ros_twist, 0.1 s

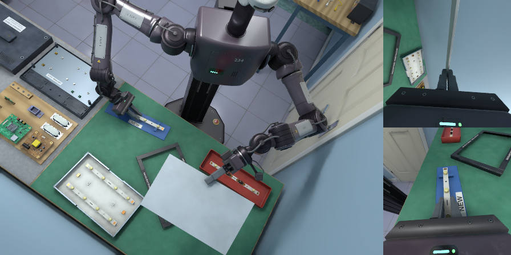R 245 -343 28, 28 74 -61, 93 -36 0, 15. L 616 -65 386, 57 -74 -35, 34 -17 92, 3. Base. Camera 861 -269 1331, -41 13 -90, -6 98 17

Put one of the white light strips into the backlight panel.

right_twist: {linear: {x: 0.001, y: -0.002, z: 0.021}, angular: {x: 0.00, y: 0.00, z: 0.00}}
right_gripper: {position: 0.010}
left_twist: {linear: {x: 0.000, y: 0.000, z: 0.000}, angular: {x: 0.00, y: 0.00, z: 0.00}}
left_gripper: {position: 0.000}
cmd_vel: {linear: {x: 0.000, y: 0.000}, angular: {z: 0.00}}
